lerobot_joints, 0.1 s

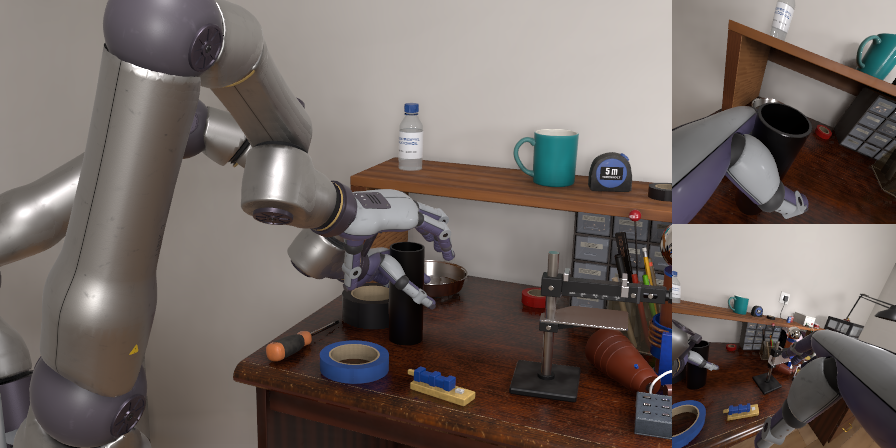R joints -21 2 132 63 -30 -43, 458 -180 258, 46 26 -85, 87 -33 37, 106, tips 16 -12 136, 28 115 137, 5 116 138, -18 116 134. L joints -19 60 79 61 -37 6, 734 39 88, 65 -48 -58, -59 -80 0, 84, tips 16 -1 136, 27 -101 138, 6 -102 138, -16 -102 134. Camera -296 -995 617, 61 75 -27, 78 -63 0
{"right_j1.pos": -20.8, "right_j2.pos": 1.8, "right_j3.pos": 131.9, "right_j4.pos": 63.5, "right_j5.pos": -30.4, "right_j6.pos": -43.2, "right_grip.pos": 100, "right_thumb_x.pos": 16.4, "right_thumb_y.pos": -12.1, "right_thumb_z.pos": 135.7, "right_index_x.pos": 28.4, "right_index_y.pos": 114.7, "right_index_z.pos": 137.3, "right_middle_x.pos": 5.5, "right_middle_y.pos": 115.7, "right_middle_z.pos": 137.9, "right_ring_x.pos": -17.6, "right_ring_y.pos": 115.8, "right_ring_z.pos": 133.9, "left_j1.pos": -19.3, "left_j2.pos": 60.3, "left_j3.pos": 78.6, "left_j4.pos": 60.9, "left_j5.pos": -37.3, "left_j6.pos": 5.9, "left_grip.pos": 80, "left_thumb_x.pos": 16.4, "left_thumb_y.pos": -1.0, "left_thumb_z.pos": 136.3, "left_index_x.pos": 27.1, "left_index_y.pos": -101.1, "left_index_z.pos": 138.0, "left_middle_x.pos": 5.5, "left_middle_y.pos": -101.9, "left_middle_z.pos": 137.6, "left_ring_x.pos": -16.4, "left_ring_y.pos": -102.3, "left_ring_z.pos": 133.6}

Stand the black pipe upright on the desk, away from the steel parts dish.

{"right_j1.pos": -20.8, "right_j2.pos": 1.8, "right_j3.pos": 131.9, "right_j4.pos": 63.5, "right_j5.pos": -30.4, "right_j6.pos": -43.2, "right_grip.pos": 100, "right_thumb_x.pos": 16.4, "right_thumb_y.pos": -12.1, "right_thumb_z.pos": 135.7, "right_index_x.pos": 28.4, "right_index_y.pos": 114.7, "right_index_z.pos": 137.3, "right_middle_x.pos": 5.5, "right_middle_y.pos": 115.7, "right_middle_z.pos": 137.9, "right_ring_x.pos": -17.6, "right_ring_y.pos": 115.8, "right_ring_z.pos": 133.9, "left_j1.pos": -19.3, "left_j2.pos": 59.2, "left_j3.pos": 81.1, "left_j4.pos": 59.8, "left_j5.pos": -38.0, "left_j6.pos": 7.3, "left_grip.pos": 79, "left_thumb_x.pos": 16.5, "left_thumb_y.pos": -1.1, "left_thumb_z.pos": 136.4, "left_index_x.pos": 26.7, "left_index_y.pos": -101.4, "left_index_z.pos": 138.0, "left_middle_x.pos": 5.5, "left_middle_y.pos": -102.1, "left_middle_z.pos": 137.6, "left_ring_x.pos": -16.7, "left_ring_y.pos": -101.9, "left_ring_z.pos": 133.6}
